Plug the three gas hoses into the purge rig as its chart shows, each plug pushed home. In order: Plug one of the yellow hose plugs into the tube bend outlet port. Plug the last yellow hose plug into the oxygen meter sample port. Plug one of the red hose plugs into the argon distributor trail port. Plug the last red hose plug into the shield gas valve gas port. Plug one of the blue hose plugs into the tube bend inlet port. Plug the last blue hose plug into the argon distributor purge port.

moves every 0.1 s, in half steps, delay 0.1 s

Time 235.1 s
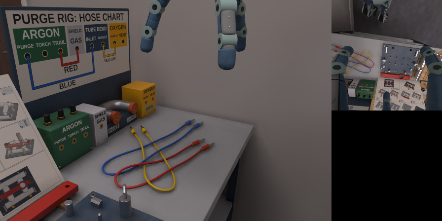C522 R513518337500600500425499434142t500418647i571541647m429541647e600449343

hold
B501498504
B504493514
B508485526
B512478538
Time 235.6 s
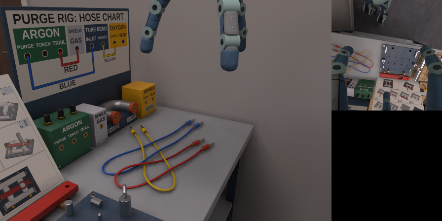C522 R514518336500600500428500431142t500418647i571541647m429541647e601449347

B515473548
B517470555
B518469559
B517469558
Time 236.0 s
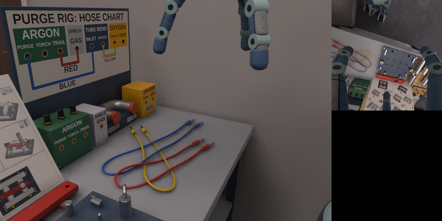C522 R520518336500600500438500421142t500418647i571541647m429541647e604449357

B517470555
B515474548
B512479539
B508486527
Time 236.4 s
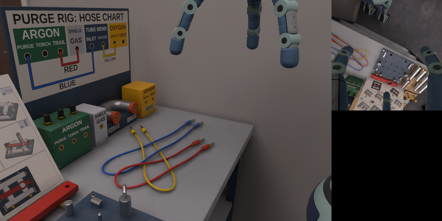C522 R526518338500600499453499412142t500418647i571541647m429541647e605449374

B504493514
hold
hold
hold
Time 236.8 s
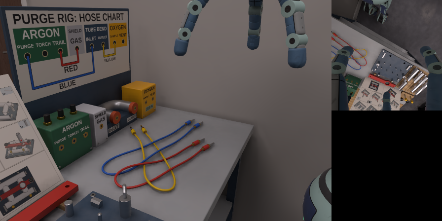C522 R527518337500600499455499411142t500418647i571541647m429541647e605449376

hold
hold
R500504500
R502512499e500512500
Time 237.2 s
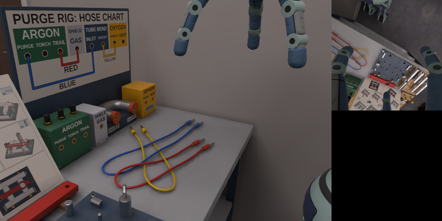C522 R527518337500600499455499411142t500418647i571541647m429541647e605449376

R502524499e498528501
R503534500e498542501
R503538500500500500500e500546503
R500548500e498546501
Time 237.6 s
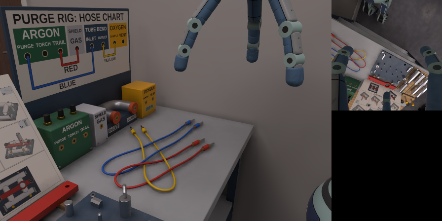C522 R527524337500600499455499411142t500418647i571541647m429541647e605454376

R497550500e498544501
R497544500e498542501
R500538500e498540501
R500538500e500540503
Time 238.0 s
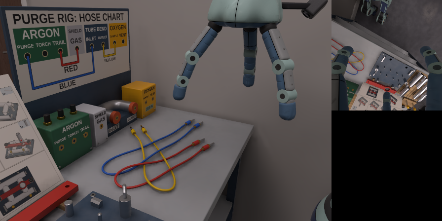C522 R527534337500600499455499411142t500418647i571541647m429541647e605463376

R498536501e500540503
R498538501e500540503
R500542500e500540503
R500544500e498540504
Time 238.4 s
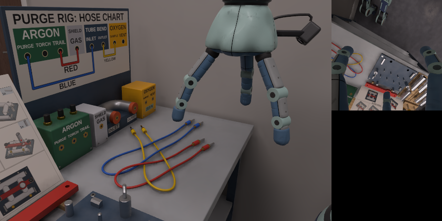C522 R527543337500600499455499411142t500418647i571541647m429541647e604472377

R500540500e498540504
R500538500e498540504
R498540501e497540505
R498542501e497542505
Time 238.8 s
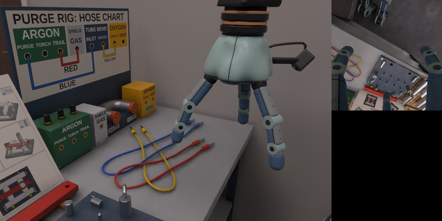C522 R527552338500600499455499411142t500418647i571541647m429541647e604481378

R500542500e495542507
R500542500e496542508
R498542501e495544509
R498540501e495546509
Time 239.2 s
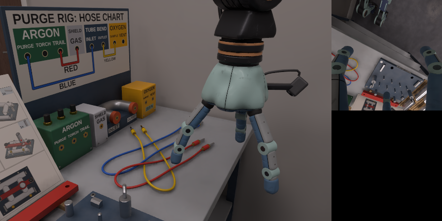C522 R526561338500600499455499411142t500418647i571541647m429541647e603490379

R500538500e495546512
R502530499e495546512
R502520499e496536511
R502508499e498518507
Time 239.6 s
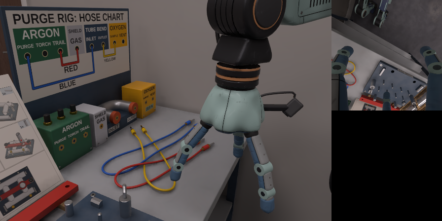C522 R527569338500600499455499411142t500418647i571541647m429541647e602500381

hold
hold
hold
hold
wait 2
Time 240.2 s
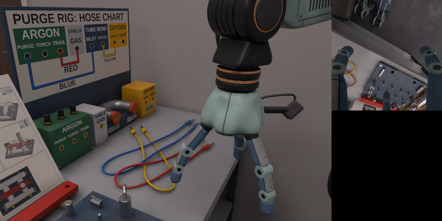C522 R527569337500600499455499411142t500418647i571541647m429541647e602503382

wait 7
R497502505501502502500t500502500i498499500m502499500
R495504512501506502500t500512500i490494500m510494500
R490508522500510500500i490494500m510494500
R486510533500514500500t500510499i491495499m509495499
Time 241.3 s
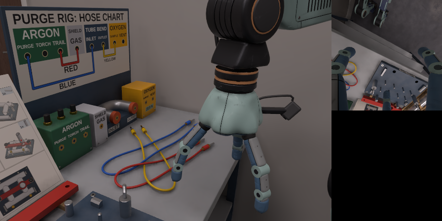C522 R526570339500600500452499412133t500425647i564537647m436537647e602503382

R480512545500520500500t500507499i491495499m509495499
R475514555500524500500t500506500i490495500m510495500
R472514557500526500500t500506500i489494500m511494500
R472514560501528502500t500506500i489494500m511494500
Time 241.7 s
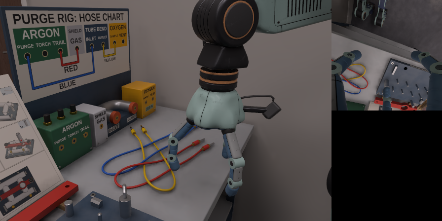C522 R521573350500600499439499421109t500435646i553531647m447531647e603502381

R473514562501528502500t500507500i490494500m510494500
R472514560503528500500t500508500i490494499m510494499
R472514560503528500500t500508500i490494495m510494495
R471514561501528502500t500509500i490494492m510494492
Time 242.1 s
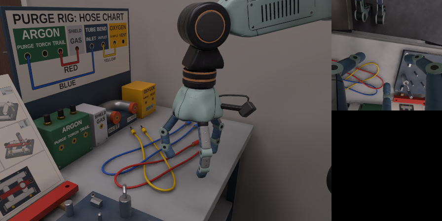C522 R514576365500600499422500438080t500445646i539523645m461523645e600502379

R472514563501528502500t500509500i488493487m512493487
R472514560501528502500t500511496i489494490m511494490
R472514560502528499500t500512492i492495494m508495494
R472512560502528499500t500512489i497498498m503498498
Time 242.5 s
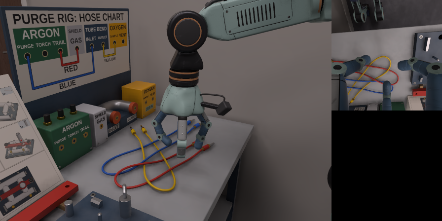C522 R509579377500600499411499454054t500457644i526515633m474515633e596503378

R472514560501528502500t500513490i498498500m502498500
R472514560501528502500t500510494
R472514563501528502500t500505500i496498499m504498499
R471514561503528500500t500505501i486493493m514493493
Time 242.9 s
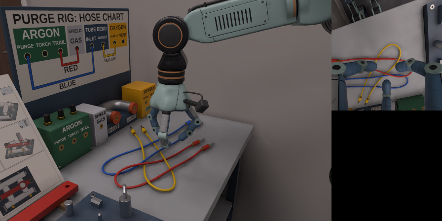C522 R502582390500600499403500474039t500472633i524513633m476513633e589505378

R472514560503528500500t500496501i500501500m500501500
R471514561501528502500t500499498i503502502m497502502
R471514561501528502500t500501498
R471514561500528500500t500503498
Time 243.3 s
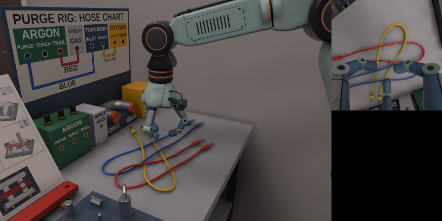C522 R496585404500600500400500495036t500471634i521512632m479512632e581508381

R472514560500528500500
R473516562501528502500i501500500m499500500
R472516560501528502500
R469514560503528500500
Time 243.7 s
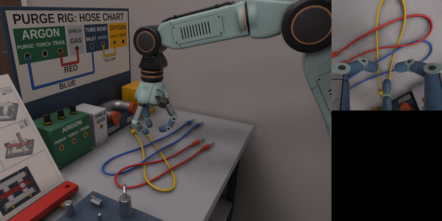C522 R489588419500600499402500519037t500473632i523513633m477513633e570514387

R469516563503528500500
R472516560500526500500
R472516560500526500500
R471518561501526502500
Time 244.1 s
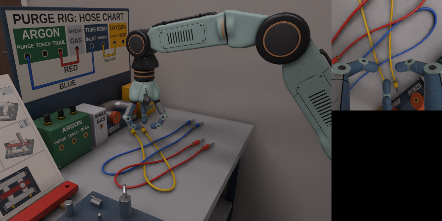C522 R483591431500600499407500537037t500473632i523513633m477513633e563519393

R471520559501526502500
R471520559501524502500
R472524557501522502500
R476528552501518502500
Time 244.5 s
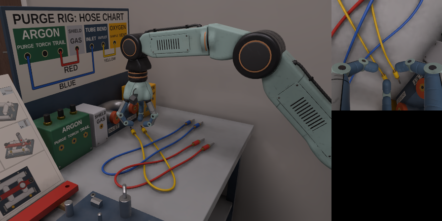C522 R477596444500600500416500554037t500473632i523513633m477513633e554529400

R481528542500510500500
R485526531
R490520519
R495514509
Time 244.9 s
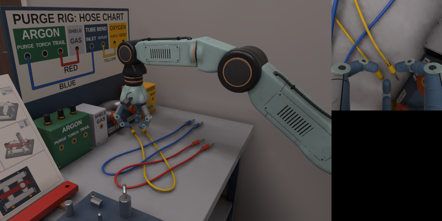C522 R473601452500600499419500559037t500473632i523513633m477513633e548539407

R498506504
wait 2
R500500500
hold
R500504503503496503500
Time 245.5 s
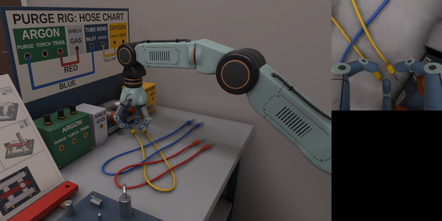C522 R473603453500600500419500559037t500473632i523513633m477513633e547541408

R501508504504492505500
R501510504505490506500
R498512504504490507500
R500510503502492506500
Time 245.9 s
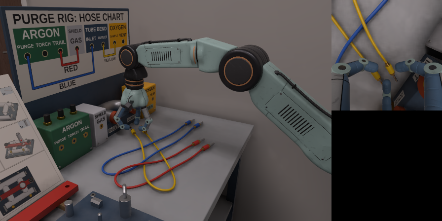C522 R473604454497600502417496555037t500473632i523513633m477513633e549538407

R501510504504492505500
R500510503504492505500
R500510503501494504500
R500512503500496503500
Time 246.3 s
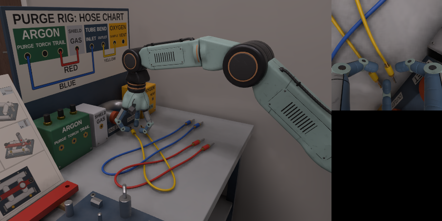C522 R472607455492600504413491549037t500473632i523513633m477513633e551536406

R498512501501496502500
R500512500
R500510500
R500510500
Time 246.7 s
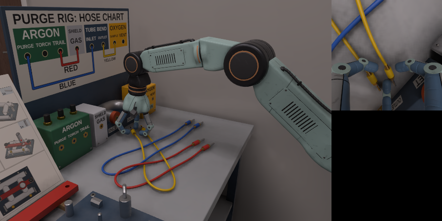C522 R472609455491599504412490547037t500473632i523513633m477513633e551535406

R500512500
R500512500501498502500
R500512500
R500500500500500500500
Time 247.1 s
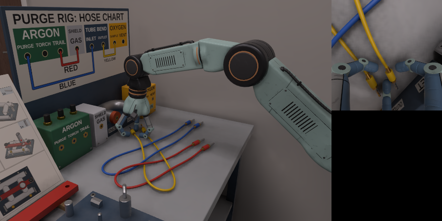C522 R472611455491599505412489547037t500474632i523513633m477513633e551535406

Rt500499502
hold
hold
hold
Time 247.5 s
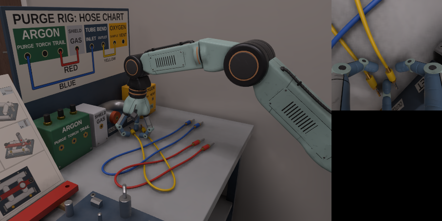C522 R472611455491599505412490547037t500474633i523513633m477513633e551535406

hold
Rt500505501i495497500m505497500
Rt500505500
R498504501499500498500
Rt500503500i495497500m505497500
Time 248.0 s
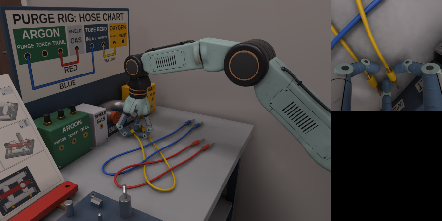C522 R472611455491599505412490547028t500478633i519511633m481511633e551535406

R500504500499500498500t500503500i495497500m505497500
R500504500499500498500i499500500m505498500
R498504501499500498500t500503500i501501499m505498499
Rt500503500m506498499
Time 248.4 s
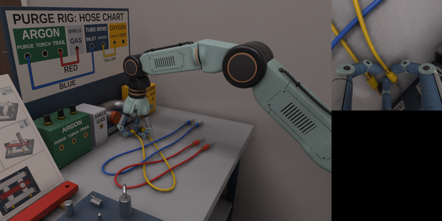C522 R473611455492600503412492547021t500481632i517509633m485508633e550536407

Rt500504500m505498499
Rm505498500
R499504498t500503501m505498500
Rt500503501m505498500
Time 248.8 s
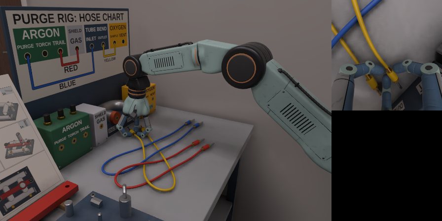C522 R472611455493600503412492547017t500485632i519511633m489506633e550537407

Rt500503501i499500500m505497500
Rt500504501m505497500
Rt500504500m506497499
R500504500t500504500m501501499
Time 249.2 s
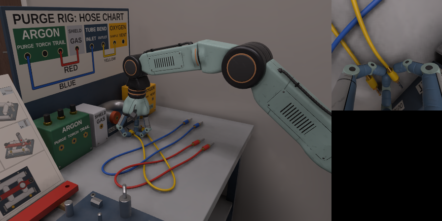C522 R472611455493600503412492547012t500490633i520511633m492503633e550537407

Rt500504500
Rt500505500
Rt500503497i493496496m508497495
Rt500510491i482490487m518490485
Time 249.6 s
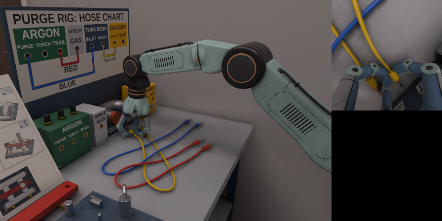C522 R472611455493600503412492547009t500494632i520511633m492505633e550537407

Rt500516484i474485477m525485473
Rt500518484i473485476m526485472
Rt500518484i473486477m526485472
hold
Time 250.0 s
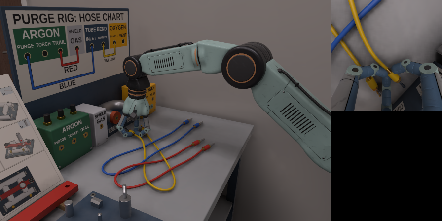C522 R472612455493600503412492547006t500494631i518508631m494503631e550537407

hold
Rt500515486i476488481m523487476
Rt500502494i486494491m509495489
Rt500485500i500502499m491506499
Rt500480502i505505501m484511501
